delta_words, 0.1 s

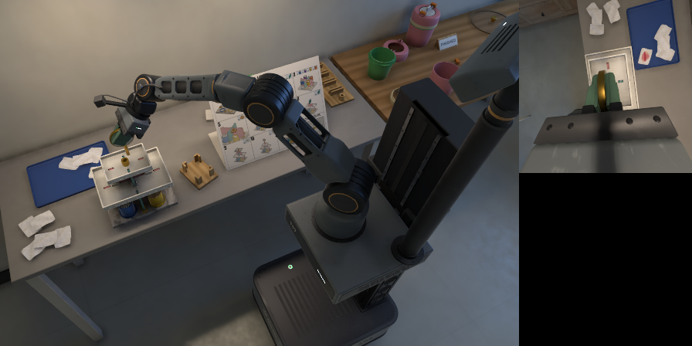R -383 914 777, -60 75 -30, -44 1 90, 7. Base. Camera 1219, 1 81 59, 100 -1 0

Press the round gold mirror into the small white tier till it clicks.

R left 16 down 5 near 9 tipaway 0 close 7 B500500500
